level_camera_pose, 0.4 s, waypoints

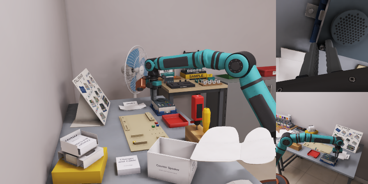R 87 450 1519, 0 100 0, 66 0 -75, 14. Camera 515, -1 26 97, 100 4 0
R522613630500600500566500425014

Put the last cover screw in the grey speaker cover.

R522609629500600499566499425014
